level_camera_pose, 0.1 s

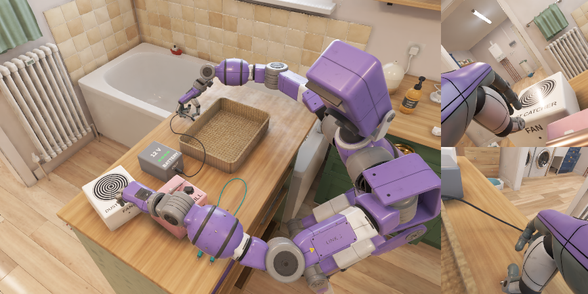R -155 859 1066, 5 93 -37, -99 0 -13, 13, tips 17 27 106, 18 67 108, 7 43 74, -10 40 66. L -283 761 548, -48 84 26, 74 55 -39, 12, tips 15 -33 124, 21 -60 125, 4 -60 125, -12 -61 122. Base. Camera 886, -1 70 71, 100 2 0
R461715516505593463401500487013t500500500i500500500m500500500r500500500 L429690387452584526574555461012t500500500i500500500m500500500r500500500 B500500500

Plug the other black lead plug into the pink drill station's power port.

R463715518509593465403500475013
